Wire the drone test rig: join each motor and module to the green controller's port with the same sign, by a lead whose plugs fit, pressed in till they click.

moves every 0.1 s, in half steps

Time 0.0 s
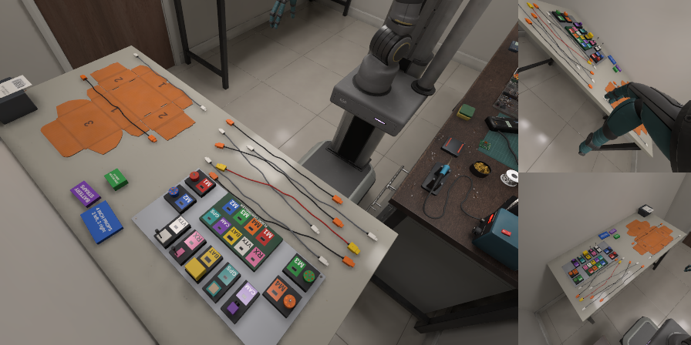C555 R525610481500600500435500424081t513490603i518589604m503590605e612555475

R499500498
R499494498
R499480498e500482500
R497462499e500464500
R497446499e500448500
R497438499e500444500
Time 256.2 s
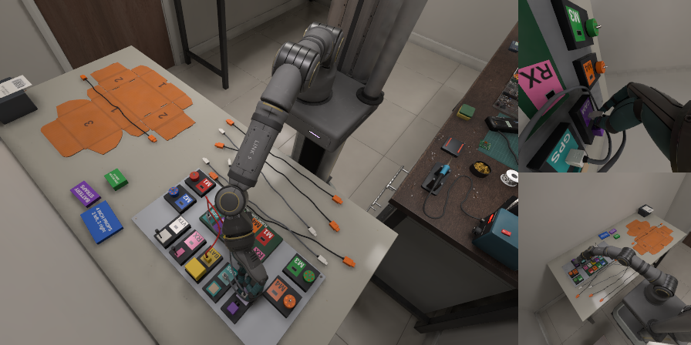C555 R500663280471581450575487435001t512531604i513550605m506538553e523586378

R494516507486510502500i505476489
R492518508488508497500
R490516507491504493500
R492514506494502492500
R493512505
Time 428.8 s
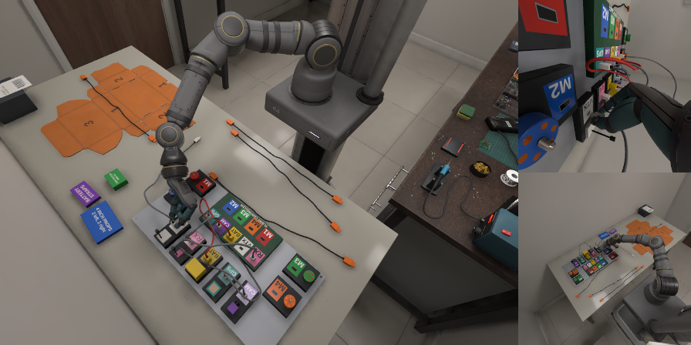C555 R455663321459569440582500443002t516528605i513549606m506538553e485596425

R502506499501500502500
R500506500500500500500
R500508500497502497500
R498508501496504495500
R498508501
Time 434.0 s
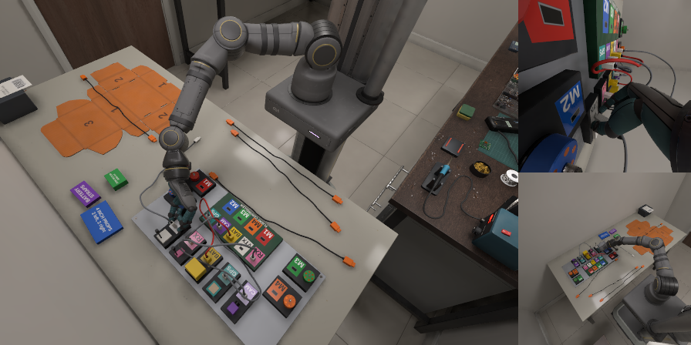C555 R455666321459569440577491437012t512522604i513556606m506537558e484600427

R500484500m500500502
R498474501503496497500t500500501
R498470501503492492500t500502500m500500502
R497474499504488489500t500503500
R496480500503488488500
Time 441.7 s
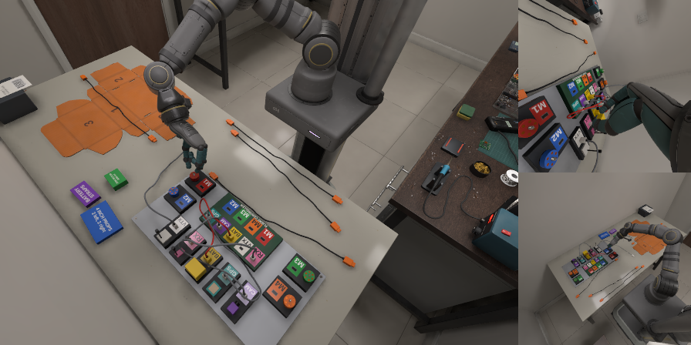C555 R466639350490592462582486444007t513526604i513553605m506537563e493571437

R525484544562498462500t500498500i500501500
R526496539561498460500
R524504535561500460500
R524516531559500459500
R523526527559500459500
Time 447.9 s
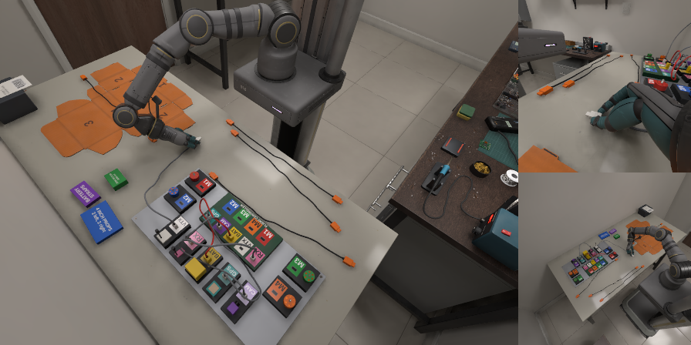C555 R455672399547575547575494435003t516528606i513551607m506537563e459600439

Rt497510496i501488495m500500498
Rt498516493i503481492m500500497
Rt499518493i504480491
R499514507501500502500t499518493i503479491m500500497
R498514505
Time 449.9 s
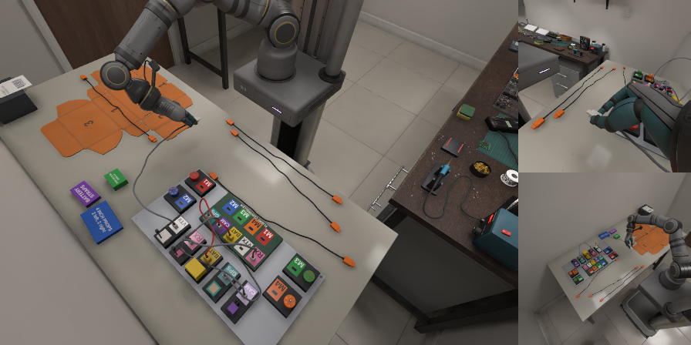C555 R459638388535585540576500435002t518529605i513549606m506538553e466573442

R538380401480506530500i501491497
R539392394476508534500t498509497
R541402384473510538500
R543414377471510539500
R544426370468510542500t498511496i502488496
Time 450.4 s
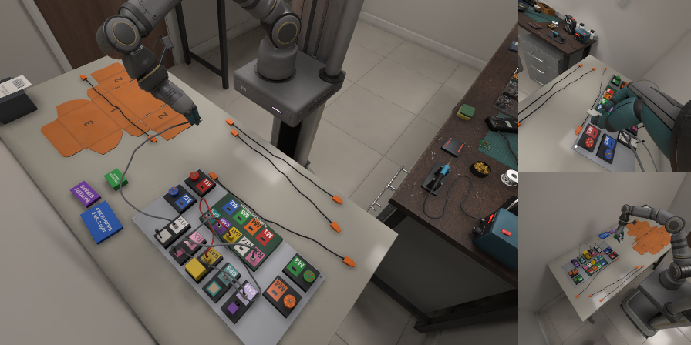C555 R467616365513596524571508430002t517529605i513549606m506538553e478561438

R547438366466510543500t498513496i502487496
R549450361463512545500t499514495i503485494
R550466359461512545500t499516494i503483493
R552484358458512549500t499517493i503481492
R555502361456510550500t499518493i503481492
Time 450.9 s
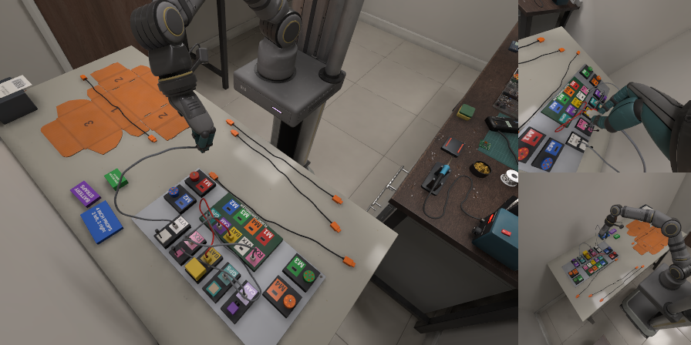C555 R476606335482598499562511422001t516529604i515549606m506538553e488557429

R558518372456506550500t500518493
R559536389455502548500t503518493i497480491
R560552411457498542500
R558566433459492535500t507518493
R556576458463486529500i503481492
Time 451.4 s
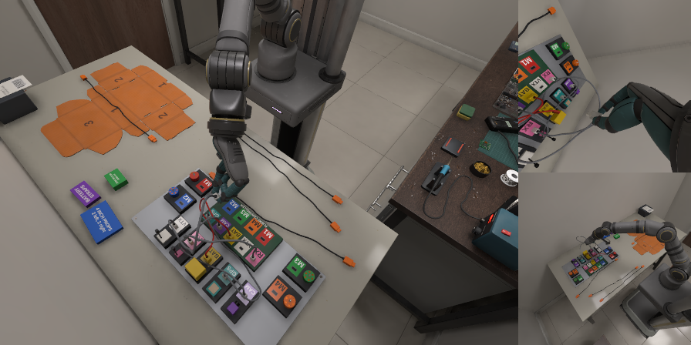C555 R488613311452583471558505419001t515529605i513549606m506538553e499557422

R554584479465480524500
R552592499469474518500
R549598513471468513500t499515495i503484494
R540612522475468507500t497510497i502489496
R532626523479470502500t496508498i501491497
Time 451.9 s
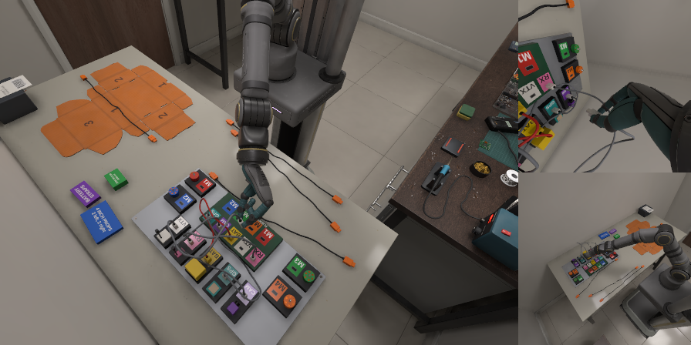C555 R499632309450567445572496430001t519529605i514549606m506538553e503558419

R519632514487478501500e482556453
R504626498t498509497
R493606488499494498500
R487580484
R487552486
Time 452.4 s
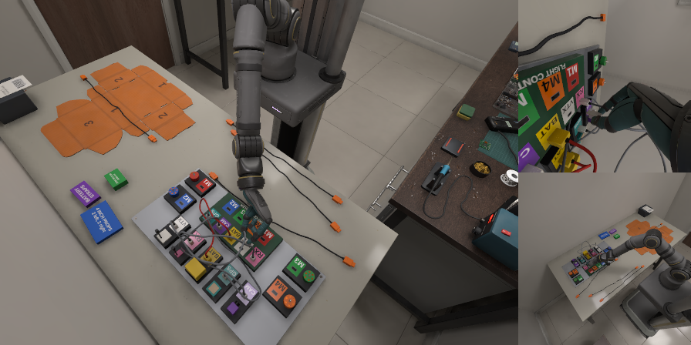C555 R500656309456564437578492438002t516529605i513549606m506538553e499571409

R492528491
R494512496
R496504500498500501500
R498500501
hold
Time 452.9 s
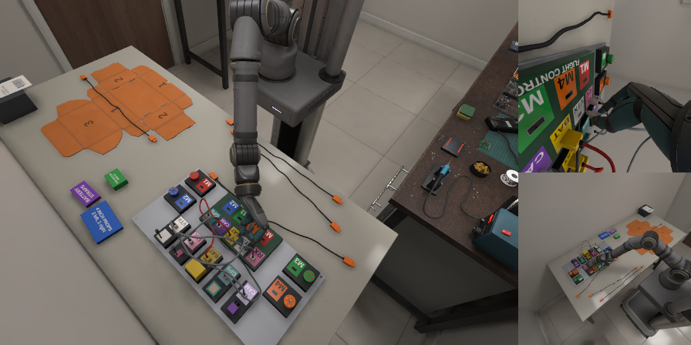C555 R499660307456563436578492438002t516529605i513549606m506538553e498575407

hold
hold
R497500503504498505500
R493502505508496508500
R492504506509494511500
R492506506509494511500
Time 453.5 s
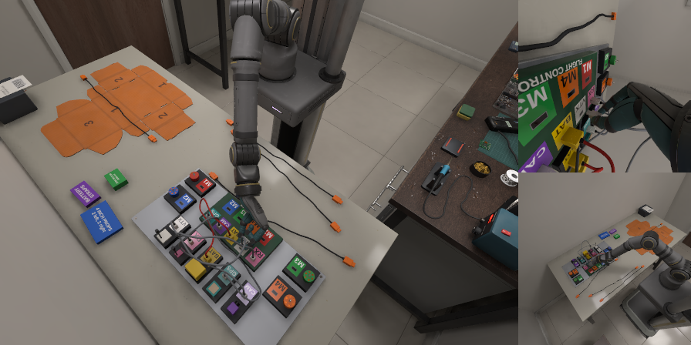C555 R498660308455564438580497440002t516529605i513549606m506538553e498574408

R495508504508496509500
R497508503
R499508503
R498506501499502498500
R498508501497504497500
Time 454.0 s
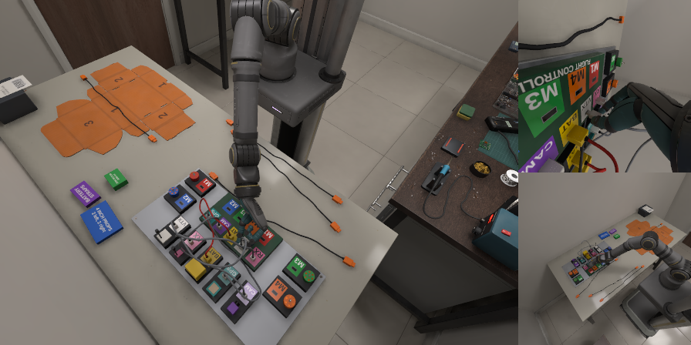C555 R498662308453564439581502441002t516529605i513549606m506538553e499575407

R496508502496504495500
R496508502497504497500
Rt500512496i502489496
Rt500513495i502487495
Rt501515495i503485494
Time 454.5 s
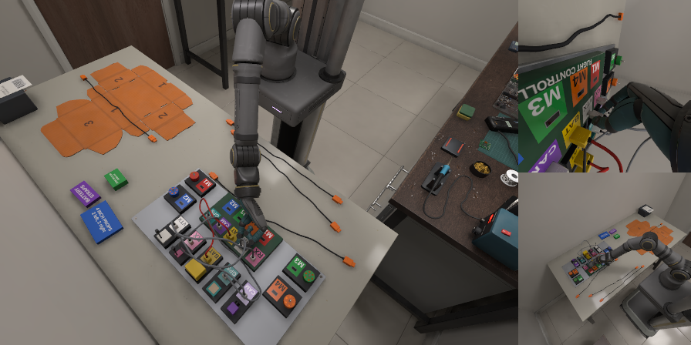C555 R498663308453564439579500439002t515529604i513550606m506538553e500575407

Rt501516494i503483493
Rt502517494i504481493
Rt502518493i503480492
hold
Rt505516493i494480490
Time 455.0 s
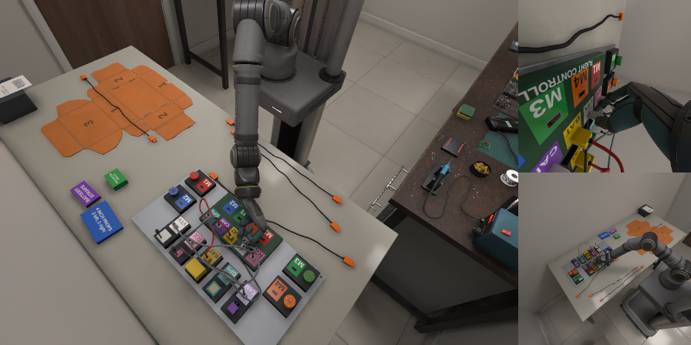C555 R498664308453564439579500439000t510532603i521549606m506538553e500575406

Rt509511496i496484493
Rt507507498i497489496
Rt507509498i500491497
Ri499491497
hold
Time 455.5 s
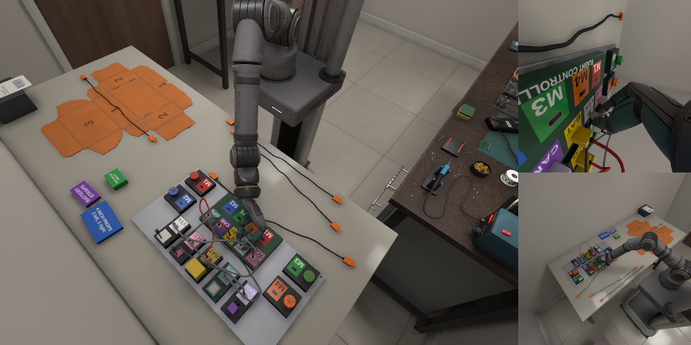C555 R498664308453564439579500439003t514528605i514549606m506538553e500575406

hold
hold
hold
R500496500
R500492500
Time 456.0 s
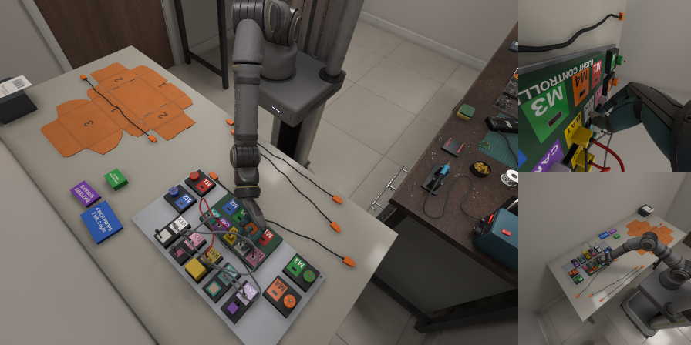C555 R498663308453564439579500439002t515529605i513549606m506538553e500575406

R500488500
R498486501
hold
hold
hold
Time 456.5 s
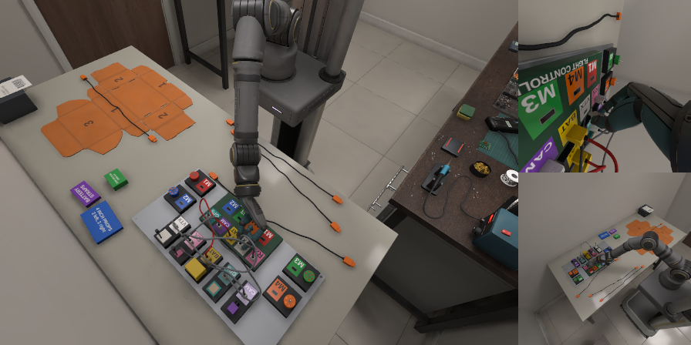C555 R498662308453564439579500439002t517529605i513549606m506538553e500574407

hold
R501498502510494502500
R502498504519488505500
R502498504527482508500
R497498503527484508500t499510497
R491496500518490505500
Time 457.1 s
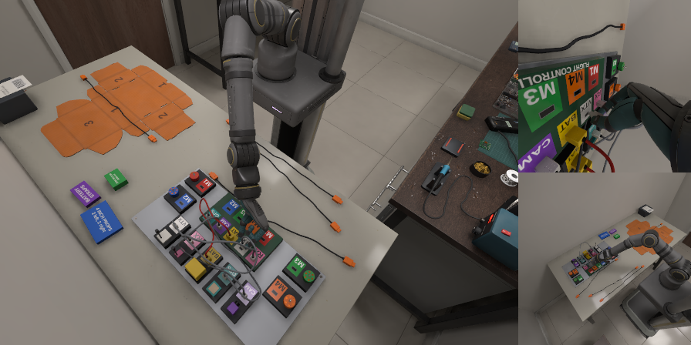C555 R499662309456570444584510446002t517529605i513549606m506538553e491577409

R491496500
R496502500
hold
R499508503499500498500
R499506503497502497500
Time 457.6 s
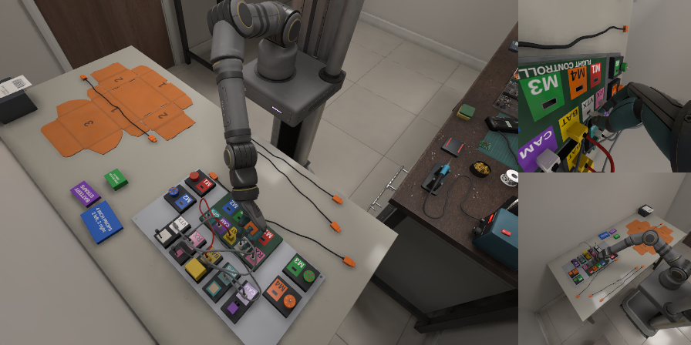C555 R498663309456572446585513448002t516529605i513550606m506538553e486580411

R499506503
hold
hold
hold
R498496501
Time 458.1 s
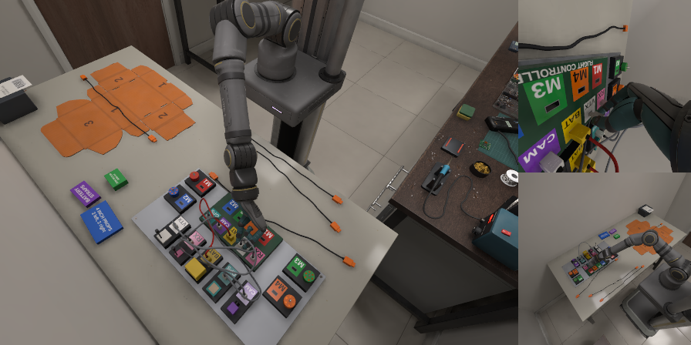C555 R498663309456571445584511447002t515529605i513550606m506538553e488580410

R498494501
R500492500
R501492502
hold
R499498503
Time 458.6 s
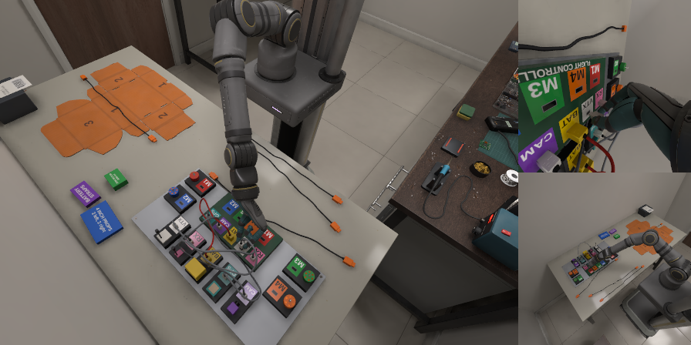C555 R498662309456571445584511447002t515529605i513550606m506538553e488579411

R499502503
R499504503
R499506503
R498506501
hold
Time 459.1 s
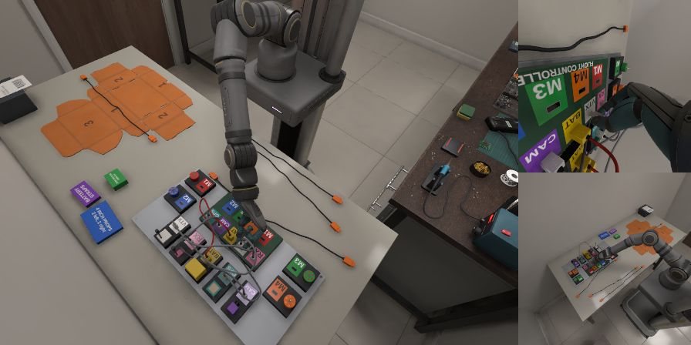C555 R498663309456571445584511447002t515529605i513550606m506538553e488579410

R500502500
hold
hold
Rt502512496i502488496
Rt502513495i502487495
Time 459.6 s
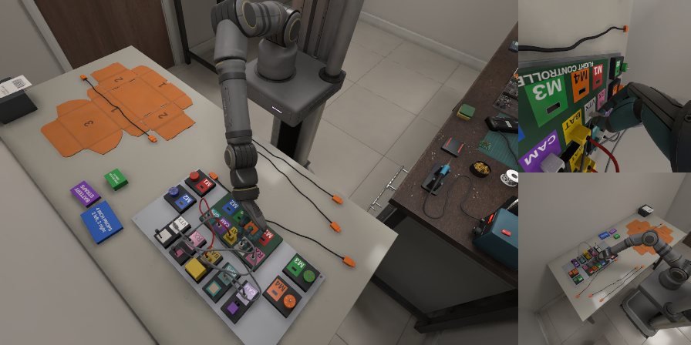C555 R498664309456571445584511447002t515529605i513550606m506538553e488579410

Rt502515495i503485495
Rt502517494i503483494
Rt502518493i503482493
Rt502518493i503480492
hold
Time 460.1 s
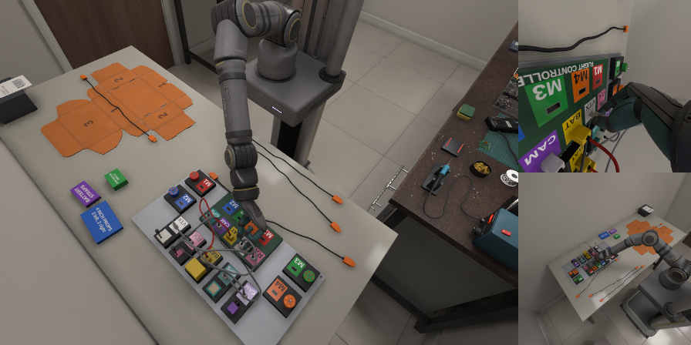C555 R498664309456571445584511447001t515530604i513550606m506538553e488579410

hold
hold
R496502500500504491500t503524489i505475488
R493504499499508483500t503525488i505474487
R491506500496510480500
R491508500493508483500
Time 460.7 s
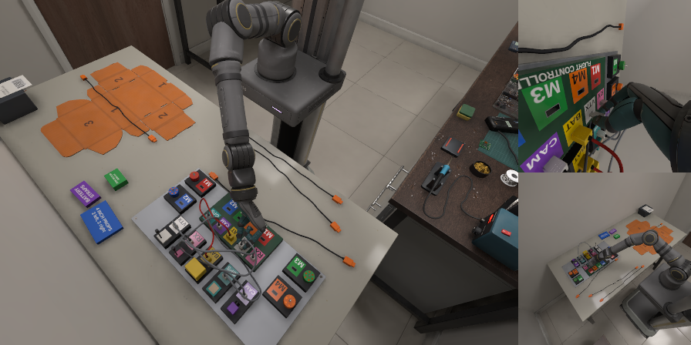C555 R498664309459574446583505444000t515531604i513550606m506538553e485581411

R492510501492506486500
R491512504490504487500
R491512504491502489500
R493512503494502492500
R494510502499502498500t506522490
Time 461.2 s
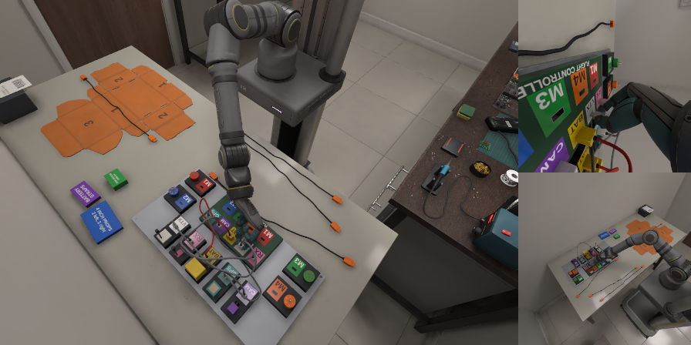C555 R497664309464573442582494442000t512532603i513551606m506538553e484582412

R496510500506502504500
R497510499511500510500
R498510496514500513500
R498510496512500512500
R497512499
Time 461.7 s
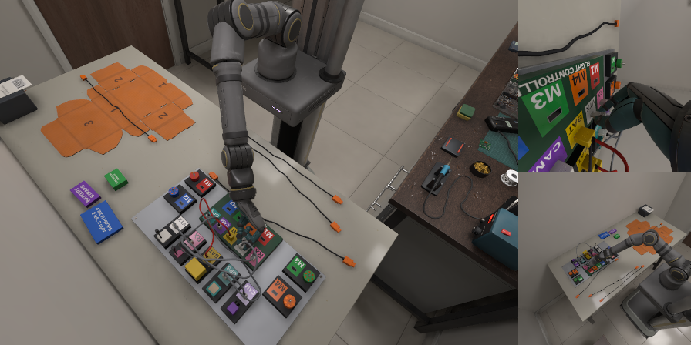C555 R498664309460574446582502442000t513532603i513551606m506538553e487581410

R494512501500500500500
R491512504494500492500
R489512505490500487500
R489512505490500487500t508522490
hold
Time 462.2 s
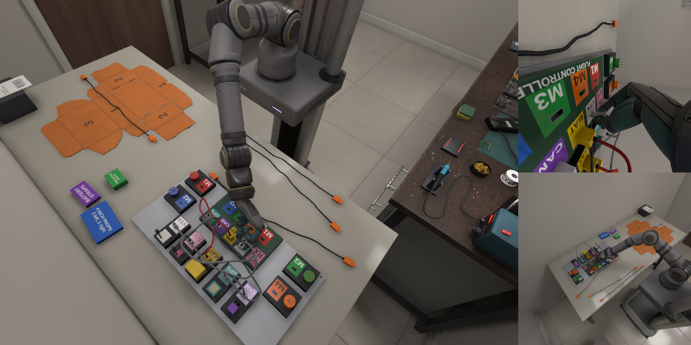C555 R497664309463573443582496442000t513532603i513551606m506538553e485582411

R494512502502502499500
R496512500507502506500
R497512499510502509500
hold
hold
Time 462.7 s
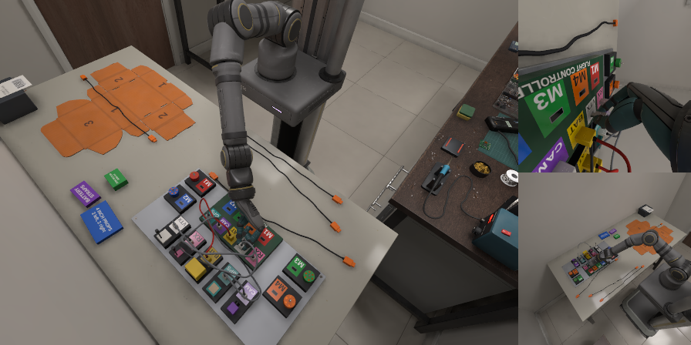C555 R497664309461573444581499442000t514532603i513551606m506538553e486581411

hold
hold
hold
hold
R498508501506496504500t507520491i505473487
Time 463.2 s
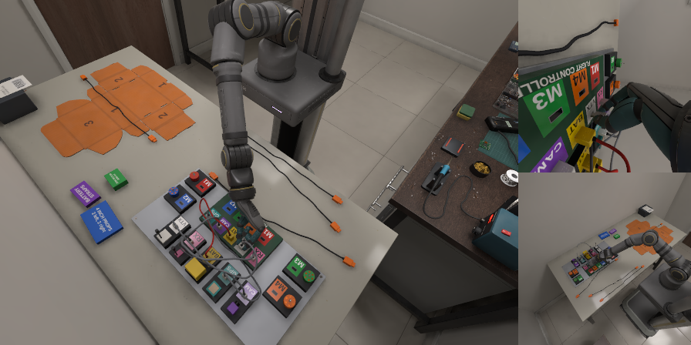C555 R497664309461573445581499442000t514532603i513551606m506538553e487581410

R499502498509494507500t507519492i505474488
R499498498510492509500t507518492i505475489
R501494497508492508500t506518493i504477490
R501494497505494507500
hold
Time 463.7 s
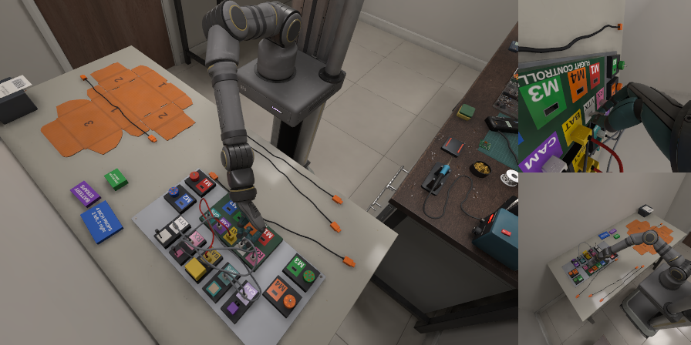C555 R498664309460574447584507446001t519530604i514549606m506538553e483584412

Rt501519493
R502498499
R502500499
R500502500t499517493i502482492
R500504500499502498500t498512496i501487495
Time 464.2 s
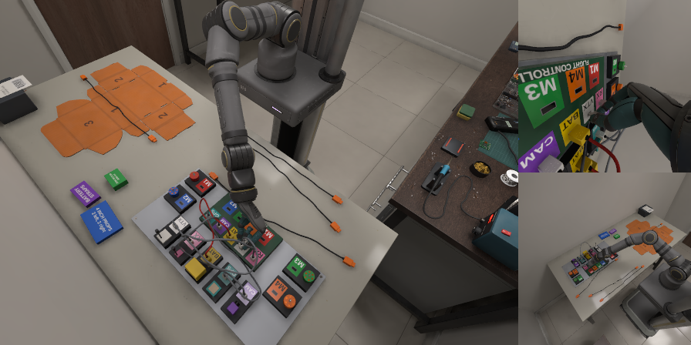C555 R498663308459574447584508446001t520530605i515549606m506538553e483584412

R498506501498502496500t496510497i500489496
R498506501498502496500t497512496i501487496
R496506502498502496500t498515495i502486495
Rt501517494i503483494
R496504502t501518493i503481492
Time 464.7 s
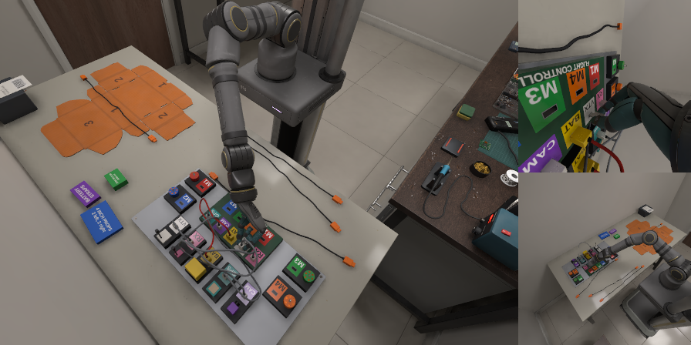C555 R498664308460574447583505445002t516529605i513549606m506538553e483584411

Rt502520492i504480491
Ri502479490
Ri499478489
Rt504519492i503479491
hold
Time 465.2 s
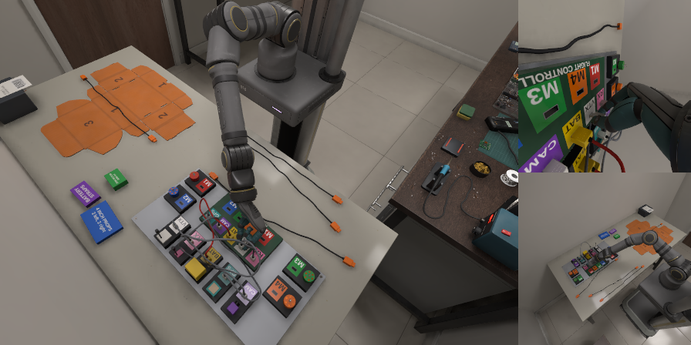C555 R498664309460575447583505445001t516529605i513549606m506538553e484584411

hold
hold
hold
hold
hold
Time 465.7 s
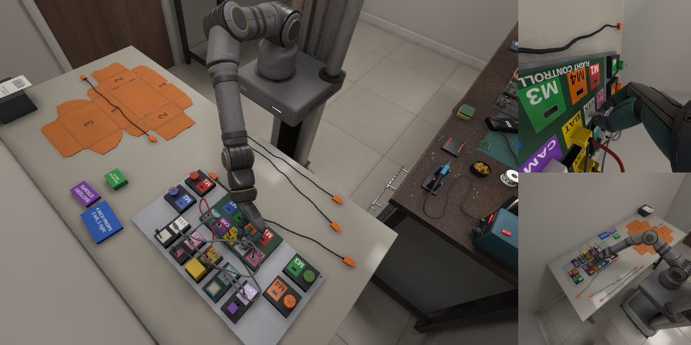C555 R498664309460574447583505445001t516530604i515549606m506538553e484584411

hold
R494508502492504491500t502522491i503476489
R491512504484506483500t503525488i504473486
R489514505482506477500t503526488i505472486
R489512505485504480500i506473486e487512506
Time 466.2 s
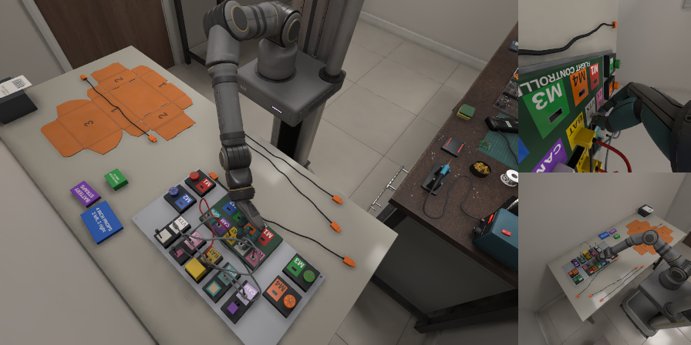C555 R498665309464573442582495443001t516530604i513549606m506538553e483583412

R489512505489504485500e487512506
R493512503494502492500e494510501
R494512501499502498500
R497510499504500505500
R498512496511500510500
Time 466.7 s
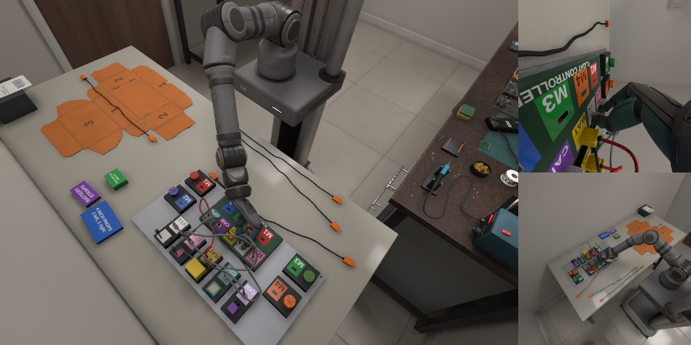C555 R497665309468572439581488443001t516530604i513549606m506538553e482584412

R500512496514500513500
R498512496512502512500
R497512497
R493512499500500500500
R492512501494500492500
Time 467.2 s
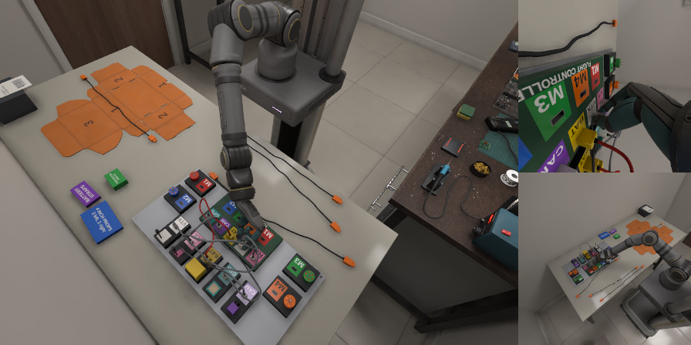C555 R498665309463573443581496442001t516530604i513549606m506538553e486582411

R490512502490500487500
R491514504490500487500
Rt502526488
R494512501502502499500
R497512497509502505500
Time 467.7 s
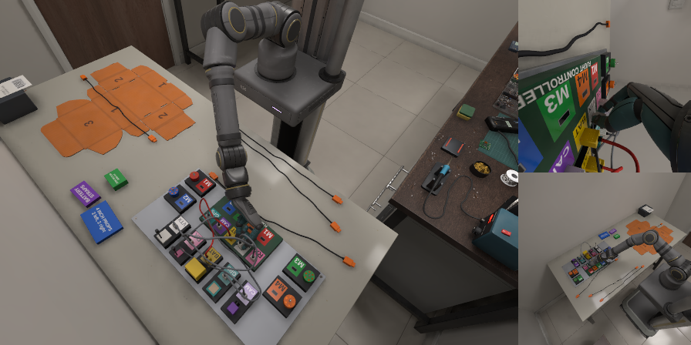C555 R497665309468572438581487443001t516530604i513549606m506538553e482584412

R497512497510502509500
R497512497
hold
hold
R495512498503500501500
